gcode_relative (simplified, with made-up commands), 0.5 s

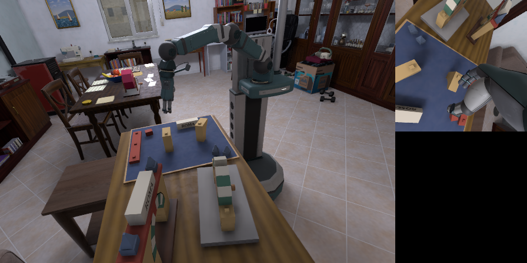R 309 -608 227, -48 0 -88, 81 -38 -45, 57, tips 15 11 125, 21 82 126, 4 83 125. Base. Camera 1160 -640 589, -84 15 -53, 23 97 -9

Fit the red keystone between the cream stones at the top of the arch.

G91 G1 X-35.3 Y-47.8 Z-33.2 A-3.8 B-7.5 C-18.3 S56.7
